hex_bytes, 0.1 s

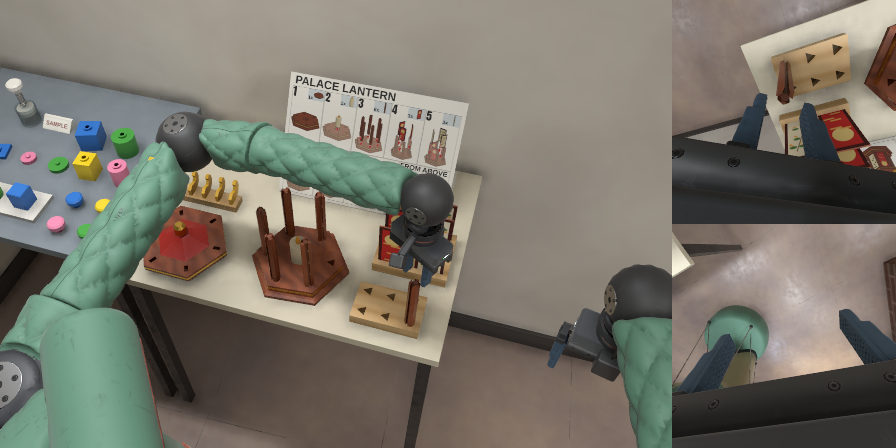R 363 896 434, 0 100 0, 87 0 -50, 110. L 135 1025 713, 0 100 0, -67 0 74, 36. Base. Camera 1236, -1 78 63, 100 2 0

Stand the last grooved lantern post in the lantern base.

8008008008008008000007FF80988E7FC8047E4AC4800800800
